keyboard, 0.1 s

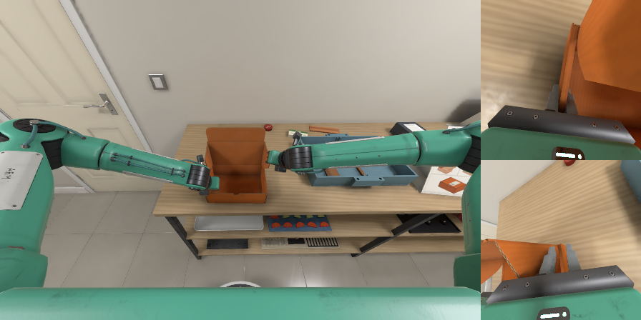R 132 500 478, -25 73 63, 95 33 0, 22. L -139 605 414, 0 91 42, 100 0 -1, 9. Base. Head 0 46. Camera 1495, 0 72 70, 100 0 0

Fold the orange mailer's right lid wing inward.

R> a12 r1 s4 i1 l2 L> x9
